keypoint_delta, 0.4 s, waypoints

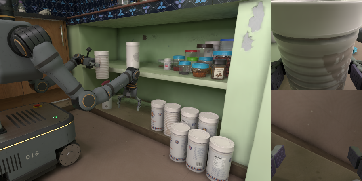R -47 386 962, -12 99 10, -98 -13 11, 106. L -227 139 1160, 89 14 -43, -43 -3 -90, 91. Camera 599, 0 27 96, 100 0 0

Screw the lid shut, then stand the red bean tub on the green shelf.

R500500500501499501500500498 L525408521547496555493493554
